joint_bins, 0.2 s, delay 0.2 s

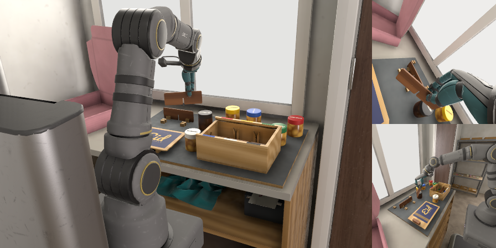R joints 2 14 12 95 9 35 -17, 550 111 145, 0 2 -100, 94 35 1, 0, tips 12 34 104, 20 45 106, 6 46 105. Torso joints 472. Base. Camera -398 -376 500, 81 43 -40, 45 -89 -6

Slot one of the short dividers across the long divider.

147 130 131 125 150 152 78 0 128 128 128 128 128 128 128 128 128 128 128 128 128
